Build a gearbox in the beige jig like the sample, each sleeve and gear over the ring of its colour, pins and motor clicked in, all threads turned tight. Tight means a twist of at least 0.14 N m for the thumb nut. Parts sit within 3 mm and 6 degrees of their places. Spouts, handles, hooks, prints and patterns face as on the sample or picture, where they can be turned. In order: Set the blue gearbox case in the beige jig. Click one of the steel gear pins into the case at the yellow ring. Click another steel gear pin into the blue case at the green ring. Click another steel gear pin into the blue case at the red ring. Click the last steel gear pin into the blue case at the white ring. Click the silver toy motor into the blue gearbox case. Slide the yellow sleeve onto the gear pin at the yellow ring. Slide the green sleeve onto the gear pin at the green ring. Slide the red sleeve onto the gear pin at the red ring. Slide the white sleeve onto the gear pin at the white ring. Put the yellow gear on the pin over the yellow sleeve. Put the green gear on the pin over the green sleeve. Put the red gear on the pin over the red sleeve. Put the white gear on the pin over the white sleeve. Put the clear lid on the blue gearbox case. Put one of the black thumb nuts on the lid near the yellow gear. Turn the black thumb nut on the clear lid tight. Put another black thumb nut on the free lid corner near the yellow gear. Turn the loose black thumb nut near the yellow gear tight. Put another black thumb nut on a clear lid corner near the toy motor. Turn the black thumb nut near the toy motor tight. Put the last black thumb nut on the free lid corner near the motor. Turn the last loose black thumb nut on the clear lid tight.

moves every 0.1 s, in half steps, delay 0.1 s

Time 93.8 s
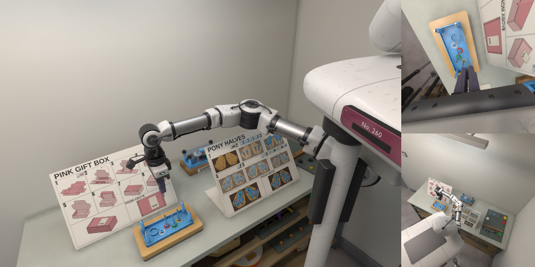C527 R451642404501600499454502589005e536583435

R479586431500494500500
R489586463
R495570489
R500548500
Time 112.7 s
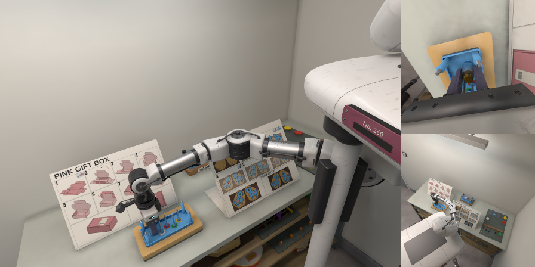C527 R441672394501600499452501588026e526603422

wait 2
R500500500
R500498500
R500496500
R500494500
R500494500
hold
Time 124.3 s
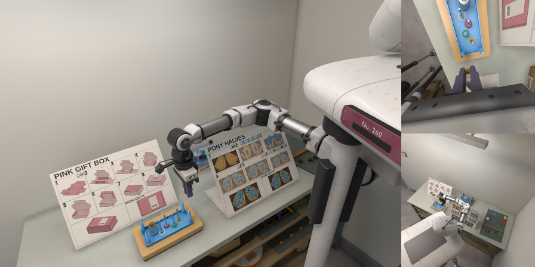C527 R471647407502600498452502588012e548590450

R458548498
R482538503
R494528502
R500520500
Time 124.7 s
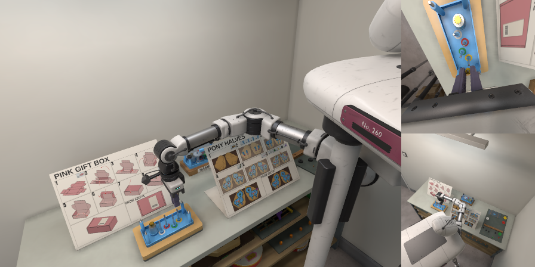C527 R463655407501600499452502588012e544594446

R501516502
R501510502
hold
R500502500
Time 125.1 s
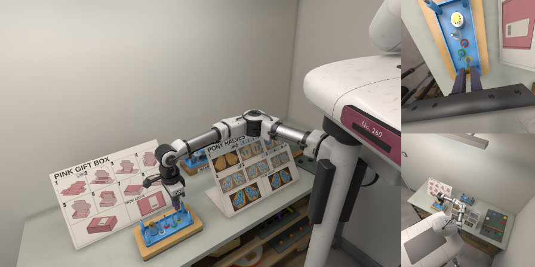C527 R464658407501600499452502588012e545595447

hold
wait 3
R500504500
R498506501
R498508501
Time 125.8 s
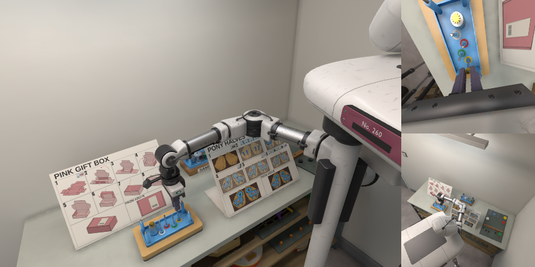C527 R463659407501600499452502588012e544596447

R498508501
R500510500
R500510500
hold
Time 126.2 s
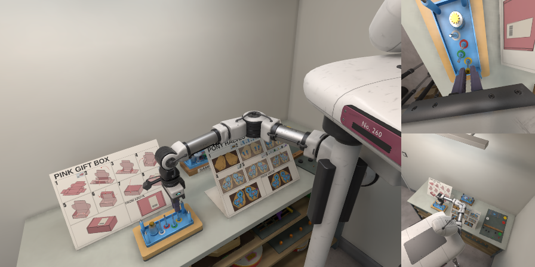C527 R463661407501600499452502588012e544597446

hold
hold
R500516500
R500532500
R500542500
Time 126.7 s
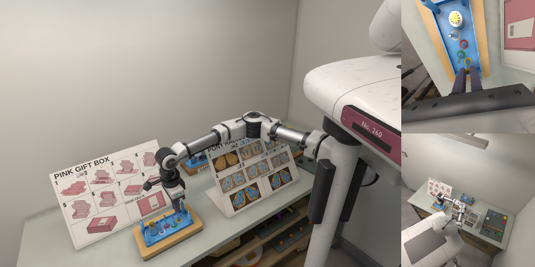C527 R463663407501600499452502588012e544598446

R500542500
R502538499
R502530499
R500520500
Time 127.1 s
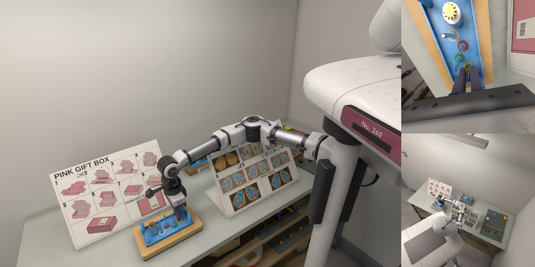C527 R463672407501600499452502588012e544602446

R500512500
hold
hold
R500502500500500500511
hold
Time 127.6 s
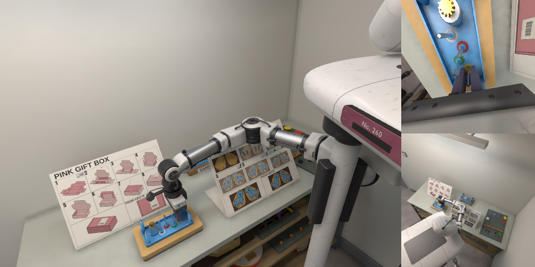C527 R463674407501600499452501588012e544603446

hold
hold
hold
hold
R500494500
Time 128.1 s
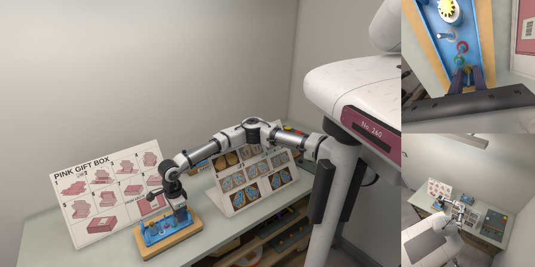C527 R463674407501600499452501588023e544603446

R500476500
R500450500500500500503
R503420501500502500500
R510400502500506500500
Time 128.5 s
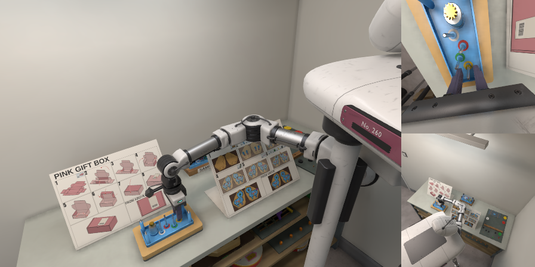C527 R463664407501600499452502588026e544598447

R546412506500514500500
R585438510500522500500
R608462515499526498500
R616476516499526498500
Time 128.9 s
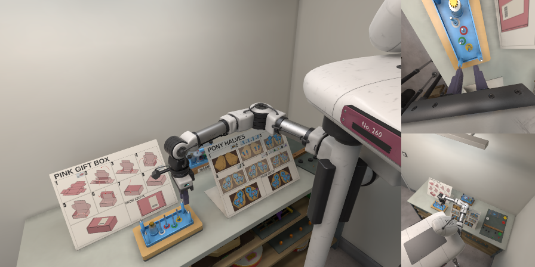C527 R478650409500600499465501593026e556589455

R620486516499526498500e595490553
R621490518500528500500
R620494521499528498500
R619496523499526498500
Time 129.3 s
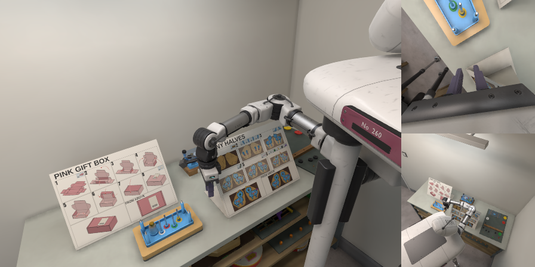C527 R502647412500600499483501599026e576586465

R618498526499526498500
R618500532499528498500
R616502537499528498500
R613504541499526498500
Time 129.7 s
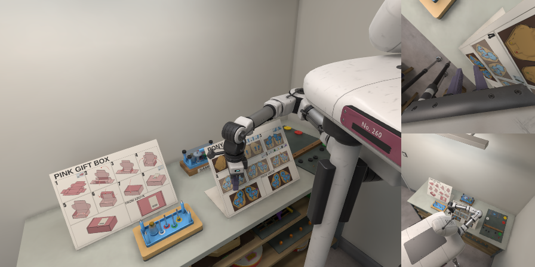C527 R526647419500600499502501600026e602585470

R611506546499526498500e640512497
R610506549499528498500
R608508554500528500500
R605510557500526500500
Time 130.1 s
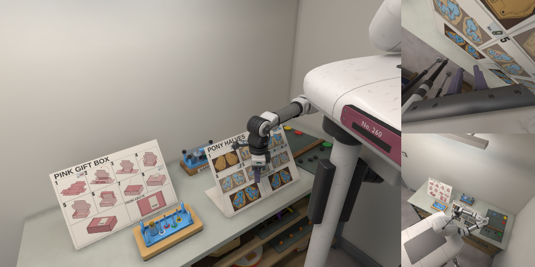C527 R549648429500600499522501598026e632587467

R603512558499526498500
R601512559499526498500
R602512561501526497500
R603510563501528497500
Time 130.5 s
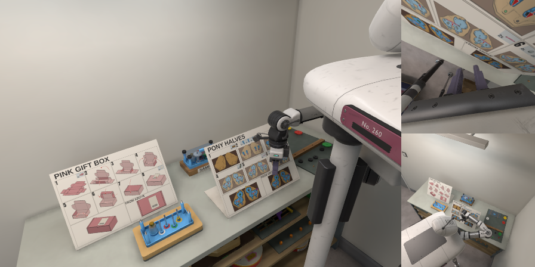C527 R571650441500600498539502592026e661590452

R602510561499528498500e600518409
R600510562500526500500e589524408
R600510562502526499500
R603510563502526499500
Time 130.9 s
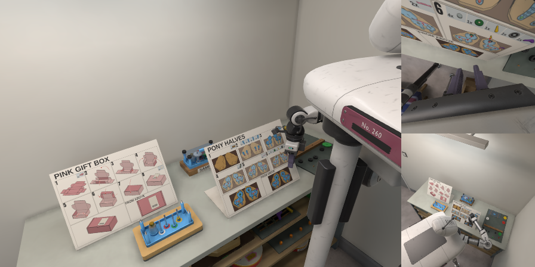C527 R592652454499600498557502582026e680594433

R603512563501526497500
R601510563499526498500
R600510562499528498500
R601510563502528499500
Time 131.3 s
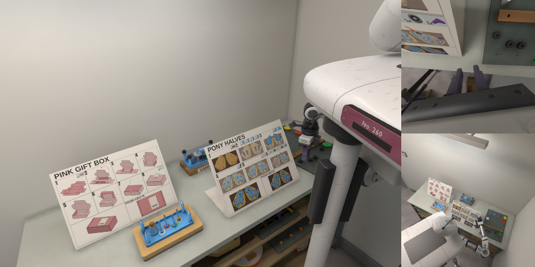C527 R613655467499600498571502570026e689595418

R601510563502526499500
R599510564500526500500e512512471
R599512564499526498500e510516478
R601514563501526497500e505512487
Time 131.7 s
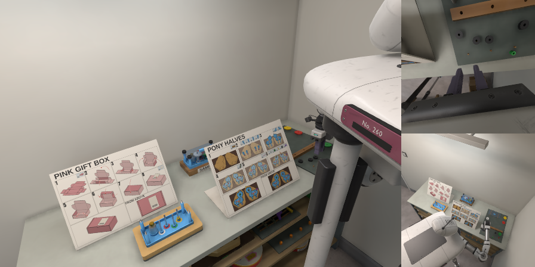C527 R634657480499600498584502555026e692597411

R600518562501526497500
R598522560502526499500
R590532557502526499500
R578540551502524499500
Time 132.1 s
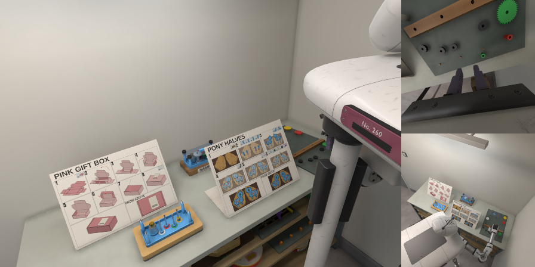C527 R655662492499600498592502538026e692600411

R547542534502516499500
R517540514
R502526504
hold
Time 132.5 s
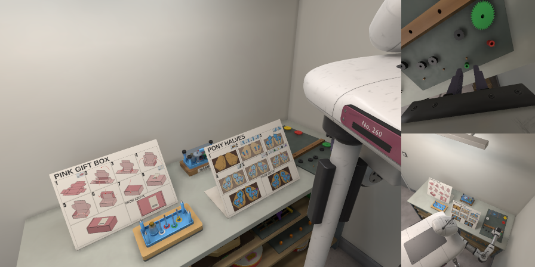C527 R661670497499600499595501532026e691604412

hold
hold
R498500501
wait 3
R496520495
